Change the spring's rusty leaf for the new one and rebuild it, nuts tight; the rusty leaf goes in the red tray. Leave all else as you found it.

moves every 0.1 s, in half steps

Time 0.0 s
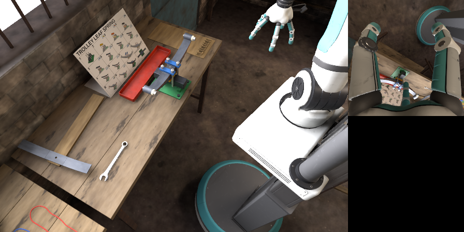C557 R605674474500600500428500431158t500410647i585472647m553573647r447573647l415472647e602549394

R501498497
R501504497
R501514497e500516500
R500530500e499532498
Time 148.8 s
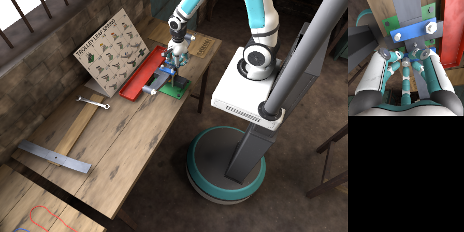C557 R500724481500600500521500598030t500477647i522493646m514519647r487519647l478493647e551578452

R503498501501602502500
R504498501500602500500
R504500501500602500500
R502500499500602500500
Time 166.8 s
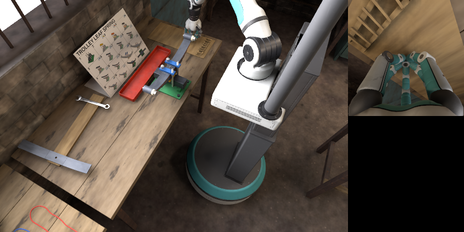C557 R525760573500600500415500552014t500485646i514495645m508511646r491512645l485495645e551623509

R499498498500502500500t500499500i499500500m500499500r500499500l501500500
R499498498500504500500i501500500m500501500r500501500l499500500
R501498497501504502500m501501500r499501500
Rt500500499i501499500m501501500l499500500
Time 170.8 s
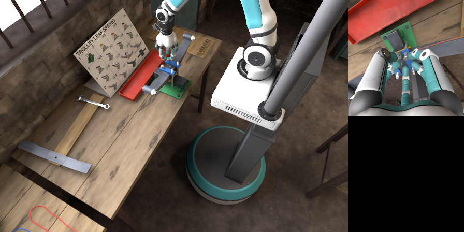C557 R487719488501600500596499473028t500478646i521493647m513518646r487518646l479493646e547580454

R503538503
R503522501
R504508499
hold
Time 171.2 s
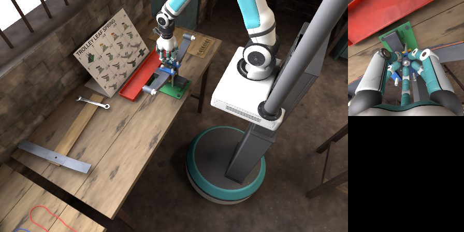C557 R487724488500600500596500473028t500478646i521493647m513518646r487518646l479493646e543582456

hold
R503498501
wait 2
R503498503
hold
R503500503
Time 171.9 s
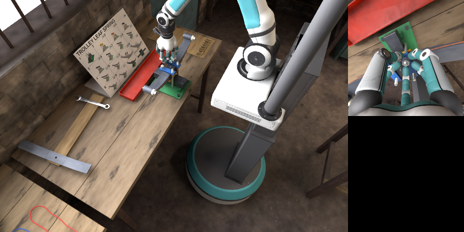C557 R487723488500600500596500473028t500478646i521493647m513518646r487518646l479493646e543582456

hold
hold
R504498499500498500500t500501500i499501500m499499500r501499500l501500500
Rt500505500i495502500m497496500r503496500l504501500
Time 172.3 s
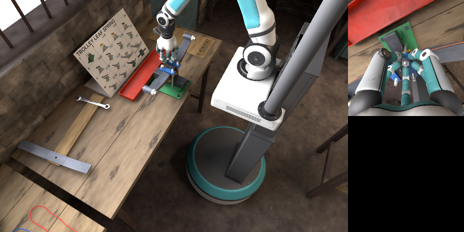C557 R487724488500600500597500474028t500478646i521493647m513518646r487518646l479493647e543582456

R503498501500498500500
R503498501501496502500t500505500i495501500m497496500r503496500l505502500
Rt500501499i498500499m499499499r501499499l502501499
R504498499500496500500t500503498i494502497m497495497r504495497l506502497
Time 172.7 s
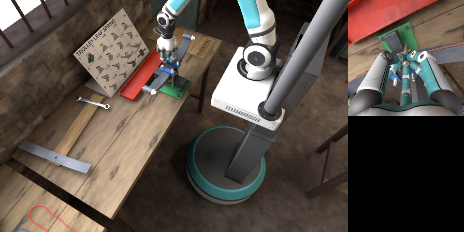C557 R487724488500600500597500476018t500484646i516495647m510514646r490514647l483494647e544582456

Rt500506496i490503494m494492494r506492494l510504494
R503498501500490500500t500504498i494502497m496494497r504494497l508503496
R503498501500454500500t500505498i494502496m496495497r504494496l508503495
R503498501500416500500t500505498i493502496r504493496l509504495
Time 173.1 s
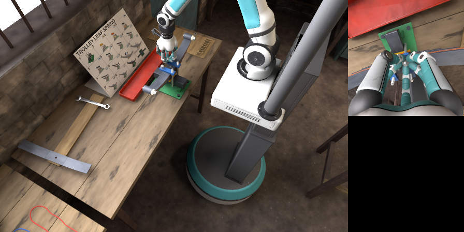C557 R487724488500600500600500492014t500485645i513496645m507512645r491512645l485493646e543582456

R504498501500400500500
R504498501500398500500i493500497m498494497r505494496l508506495
R504498501500396500500t500506497r506494496l509507495
R504498501500396500500t500507496i491500495m497492495r506493495l510508493
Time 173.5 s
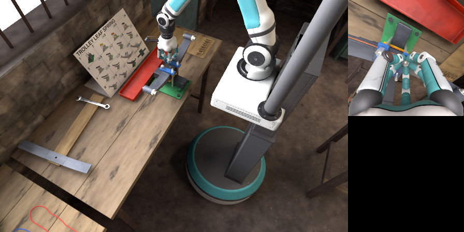C557 R487724488500600500577500564013t500485645i513496645m508511645r491512645l485493646e543582456

R504498501500396500500t500509495i489501494m495491494r507491494l513508492
R504498501500396500500r506490494
R504498501500396500500i489503494r505490494
R504498501500396500500
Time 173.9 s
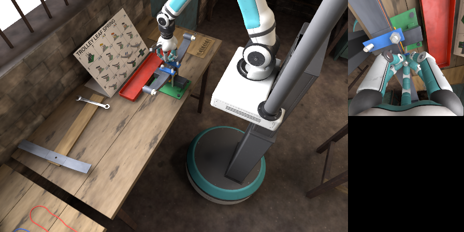C557 R487724488500600500508500600012t500485645i513495645m509510644r493512645l485494645e543582456

R504498501500398500500
R505498502500398500500
R505498502500396500500
R505498502500396500500i488502493m493492494r503489494l511506493
